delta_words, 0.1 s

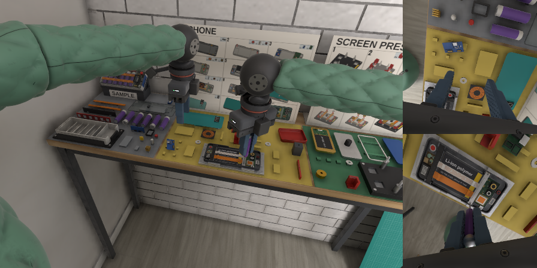R 131 413 467, 0 100 -1, 87 0 50, 13. L -44 391 595, 0 100 0, 21 0 98, 51. Camera 488, 2 62 79, 100 -3 0

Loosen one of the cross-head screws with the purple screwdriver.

R up 1 cw 28 close 12 L right 0
